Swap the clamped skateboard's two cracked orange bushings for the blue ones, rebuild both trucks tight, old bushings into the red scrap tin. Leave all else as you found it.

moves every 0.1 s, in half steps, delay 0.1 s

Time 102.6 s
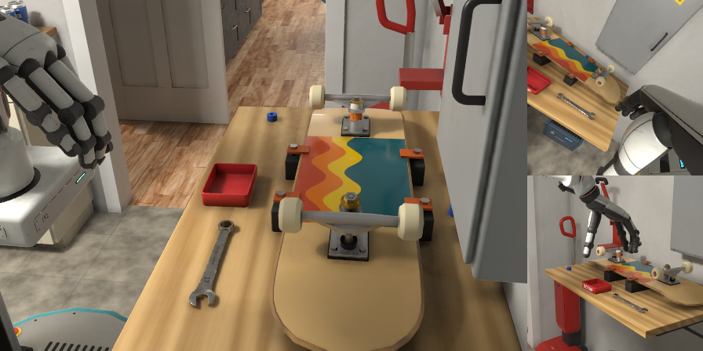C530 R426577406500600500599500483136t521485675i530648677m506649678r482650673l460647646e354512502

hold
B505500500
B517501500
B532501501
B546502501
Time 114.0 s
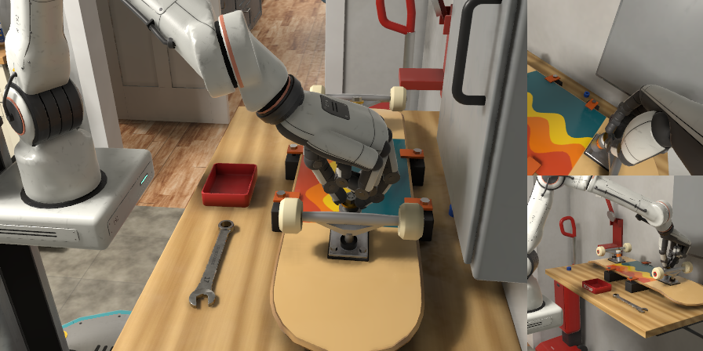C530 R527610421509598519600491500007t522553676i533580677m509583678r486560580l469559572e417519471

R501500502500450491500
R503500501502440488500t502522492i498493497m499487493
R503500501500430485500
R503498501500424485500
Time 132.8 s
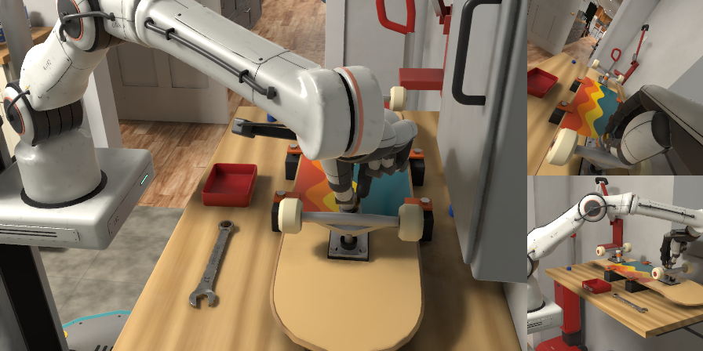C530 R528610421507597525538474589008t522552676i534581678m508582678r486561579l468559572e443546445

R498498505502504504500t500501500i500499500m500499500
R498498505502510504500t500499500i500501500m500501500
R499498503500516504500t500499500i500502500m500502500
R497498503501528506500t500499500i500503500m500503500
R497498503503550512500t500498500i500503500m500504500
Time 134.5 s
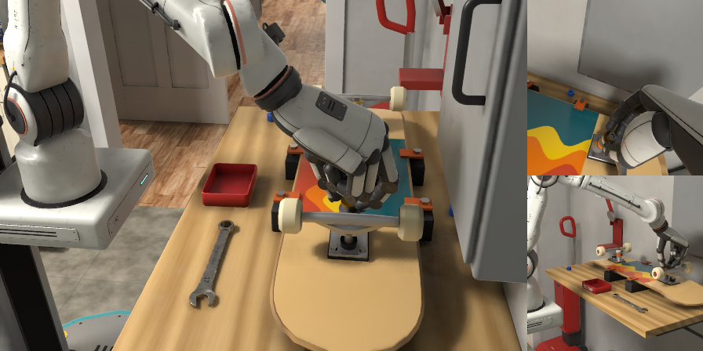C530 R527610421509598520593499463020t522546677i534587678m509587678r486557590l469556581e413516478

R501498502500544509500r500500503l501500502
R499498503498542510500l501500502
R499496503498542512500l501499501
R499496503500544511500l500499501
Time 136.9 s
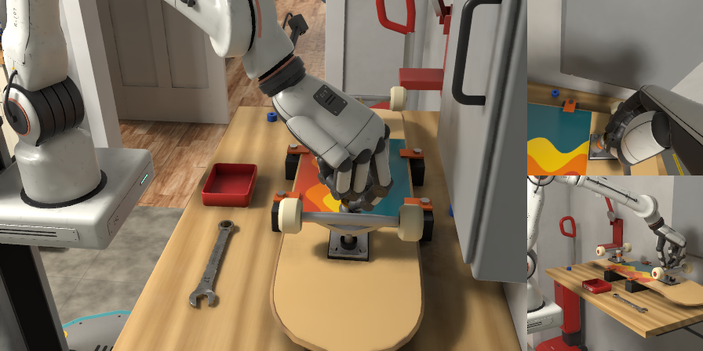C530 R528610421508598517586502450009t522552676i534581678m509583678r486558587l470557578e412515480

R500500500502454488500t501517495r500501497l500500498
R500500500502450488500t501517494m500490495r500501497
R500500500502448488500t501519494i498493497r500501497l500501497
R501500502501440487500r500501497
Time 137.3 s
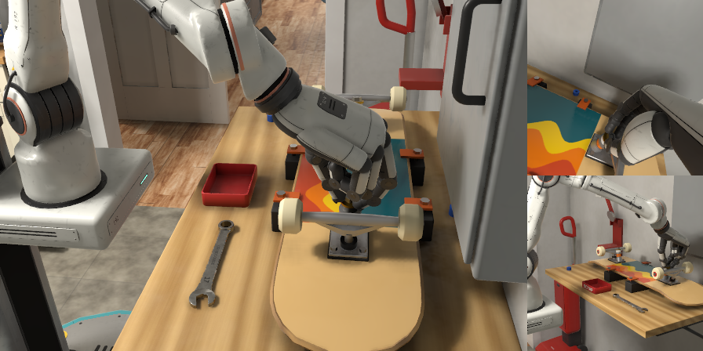C530 R527610421509598519599494486008t522552676i534580678m509583678r486559583l469557576e416518473

R501500502500432485500t501517495i498493498m499491496r500501497l501501498
R501498502499424483500i498494498r499502498l501501498
R501498502499420483500t501517495
R500500500500420485500t501515495i499495498m500493497r500501499
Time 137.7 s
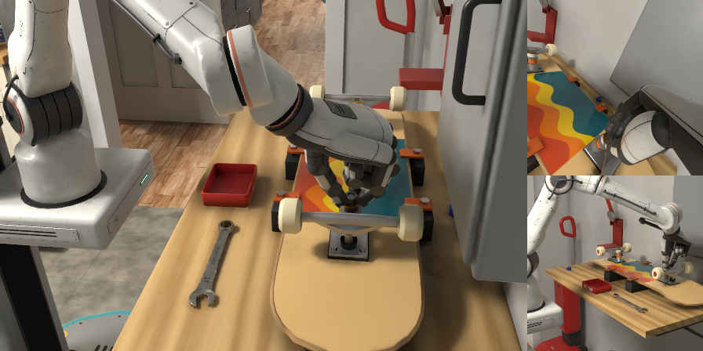C530 R528610421509597521594484531008t522552677i533580678m508582678r486560581l469559573e423523463

R501500502500420485500t501514495l500500499
R501500502501422487500m500494497
R501500502502428488500t500513496
R501498502501446493500t500515495
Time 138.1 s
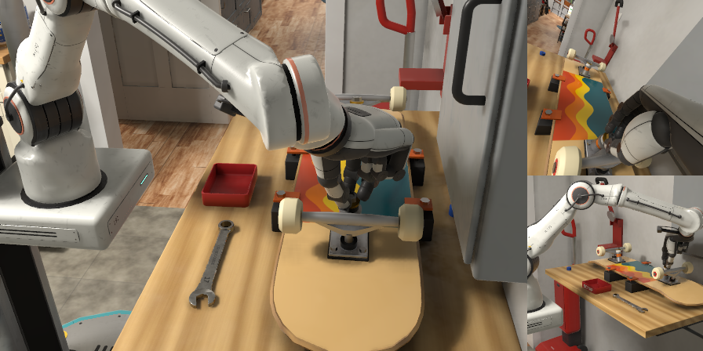C530 R528610421508597524553475581008t523552676i534581678m508582678r486561580l469559572e440542447

R500498504501474497500t500516495i498493498m500493497
hold
Rt499517495
hold
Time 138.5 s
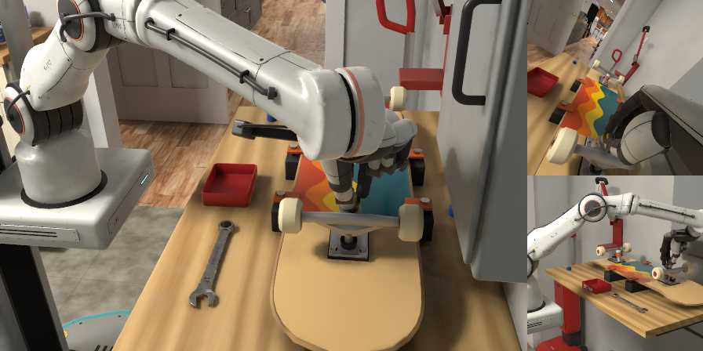C530 R528610421507596525536474589008t523552676i533581678m508581678r486561580l469559572e443546445

R499498503500502504500t500508498i499497499m500497499
R497498503500506504500t501500500i500500499m500500499
R498498505500510504500t500499500i500501500m500501500
R497498503500516504500t500498500i500502500m500502500
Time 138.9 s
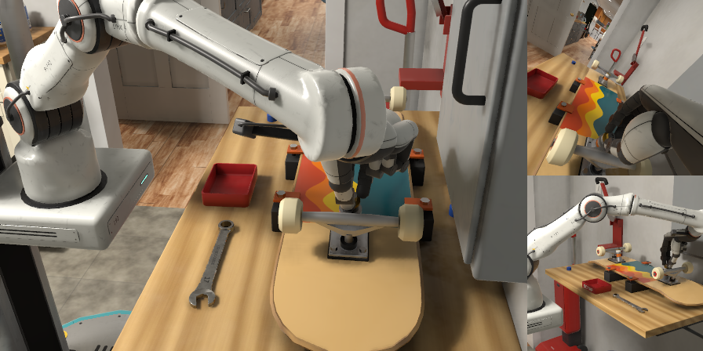C530 R528610421506596526539474588010t522550677i534582678m508582678r486561580l469559572e442545446

R496498502501530508500t500499499i500502500m500503500
R497498503503554512500t501498499i500503500m500503500
R495498504502572514500t501497499i500503500m500503500
R493496505500578515500t501497500
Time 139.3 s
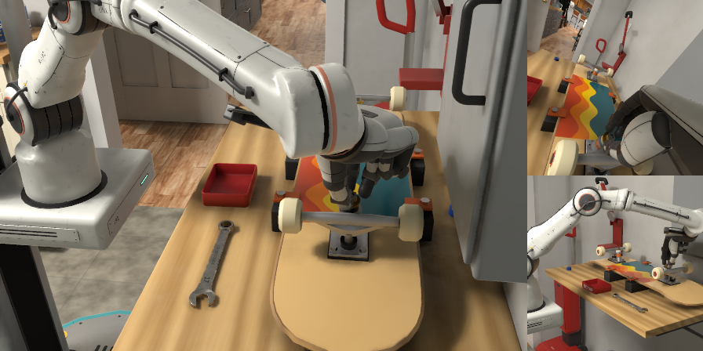C530 R528610421507596526565476572016t522547676i534585678m508585678r486561580l469559572e434534452

R495496504500580515500
R494496502500582515500m500501500r500499502l500499502
R494498502500580515500t499500500r500496505l501498505
R495496504497574514500t499501500i500501500m501501500r500497509
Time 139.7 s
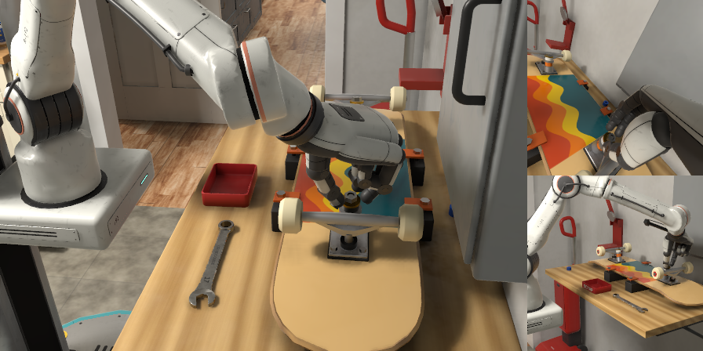C530 R528610421508597524594485529020t523545676i534586678m508586678r486561580l469559572e424524462

R498496505497568514500r500500506l501498507
R497496503498558512500r500500504l500499505
R496498502498550510500t499500500r500500503l500500504
R499498503498546510500r500500503l501500502
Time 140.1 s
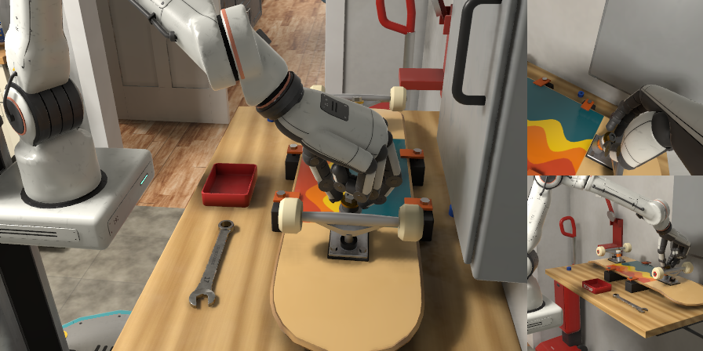C530 R528610421509597521598495479020t522546676i534587678m509587678r486558588l469556580e415517475

R499498503498546512500r500500503l501500502
R499498503498544512500r500500503l501500502
R499496503500542509500r500499502l500499502
R499496503500540509500
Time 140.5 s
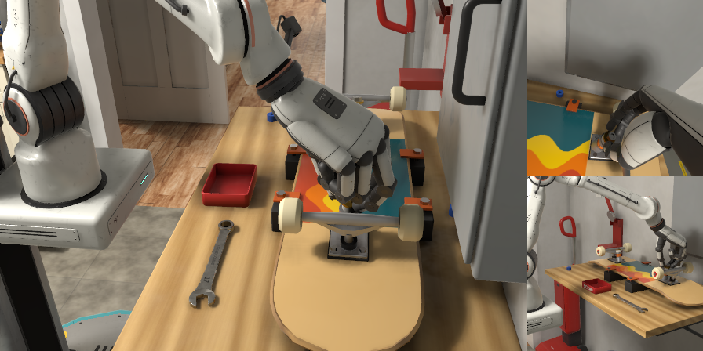C530 R528610422508598519585503448020t521546676i534587678m509587678r486558592l470556583e412515480

R499498503498542512500
R500498500498544512500
R500498500498546512500
R500498500498538510500
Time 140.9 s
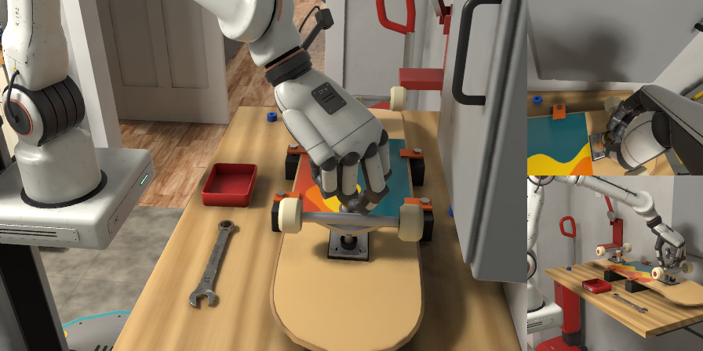C530 R528610422508598517564508424020t521546676i534587678m509587678r486557593l469555585e412515483

R499498498498520505500
R497498499499506503500
hold
hold
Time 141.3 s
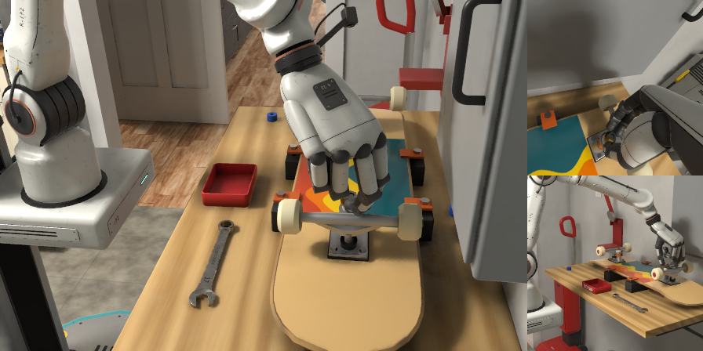C530 R528610422507599516549510413019t521546676i534587678m509586677r486557593l469555585e414515483

R497498499500496500500t500504500i500496500m500497501
R497500499499492498500m500496500
R497500499498488496500t500504500i500495500m500495500
R498498501500482496500t500499500i499500500m500499500
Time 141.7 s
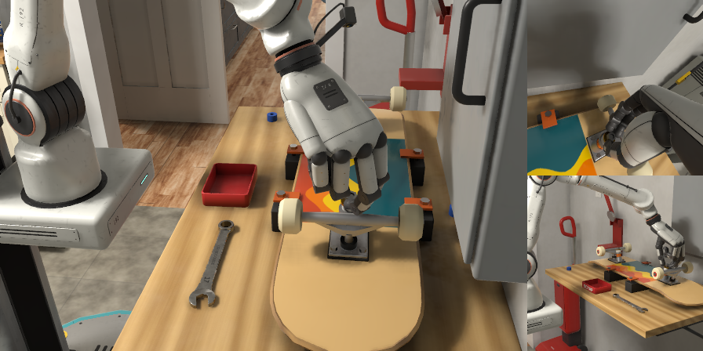C530 R528610422507599515553510416014t521549677i534584678m509583678r486557593l469555585e413515483

R498500501499472494500t500506498i499498499m500497499r500500499l501501499
R498500501499462492500r500500498l501501498
R496500502500458491500i500497499m500496498r500501497l501501497
R497500499500458489500t500506498r499501497
